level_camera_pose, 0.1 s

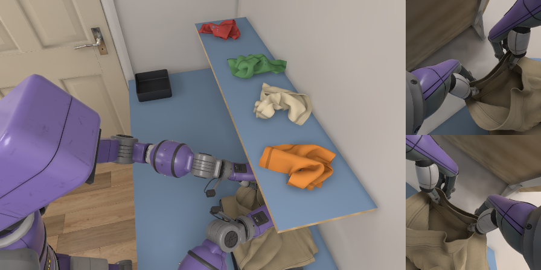R 195 799 333, 45 87 21, 79 -49 37, 0, tips 15 40 125, 22 53 127, 5 52 127, -13 47 122. L 168 799 443, 49 87 1, -87 49 -2, 0, tips 18 -44 124, 23 -58 126, 4 -54 124, -12 -50 122. Base. Camera 1700, -2 76 65, 100 3 0
R549700333545587521579451537000t500500500i500500500m500500500r500500500 L542700361549587501413549498000t500500500i500500500m500500500r500500500 B500500500

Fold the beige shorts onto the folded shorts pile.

R554704335541589520581454537000t505542476i496473486m500485492 L548704362545589501411545498000t502464479i496524489m500510495
